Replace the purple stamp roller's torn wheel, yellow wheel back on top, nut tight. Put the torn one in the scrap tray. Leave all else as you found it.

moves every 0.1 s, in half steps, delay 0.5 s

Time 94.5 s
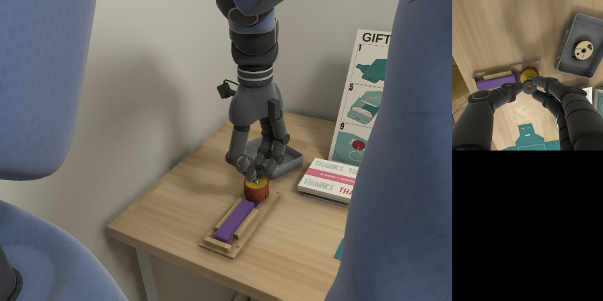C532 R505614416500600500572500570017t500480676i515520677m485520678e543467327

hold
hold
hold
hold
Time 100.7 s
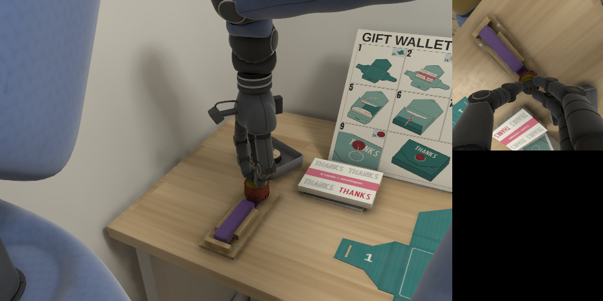C532 R504618418500600500478500598017t500481676i515520678m485520677e580504344

R499496501501420501500t500495500m500503500e490478491
R500496500501408501500
R500498500500402500500e480472490
R500498503500400500500
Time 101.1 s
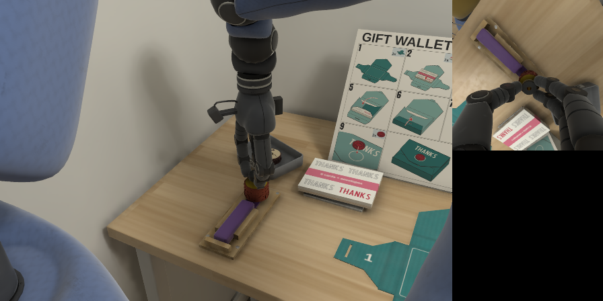C532 R504618418500600500476500597022t500478676i515522678m485522677e578502343

R499498504500400500500e477472490
R499498501500402500500
R496498502500400500500e476472491
R497498503501400501500
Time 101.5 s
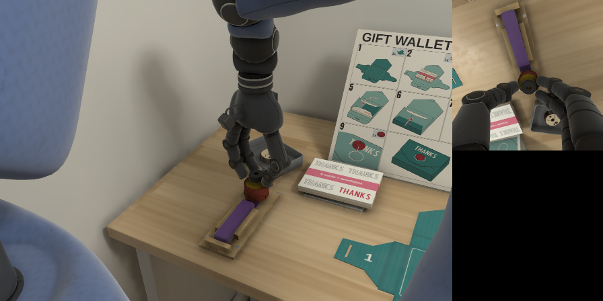C532 R504618418500600500429500570032t500472676i515526678m485527677e576498341

R497498503501400501500e473472491
R497498503500402500500
R496496502500402500500
R496498502501398501500e468474490
